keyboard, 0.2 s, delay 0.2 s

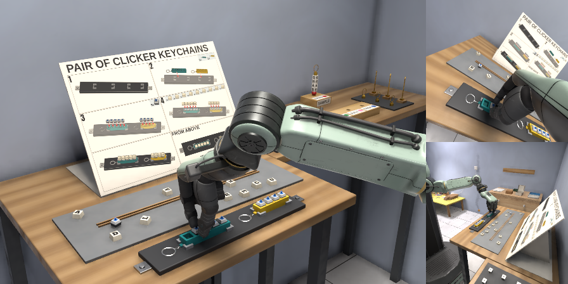R -26 444 709, -3 100 3, -52 -4 85, 1, tips 20 43 148, 21 71 150, 8 53 78, -13 51 69. Base. Camera 486, 0 38 93, 100 0 0

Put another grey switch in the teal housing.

> z3 thumb 0 -2 0 index -1 2 0
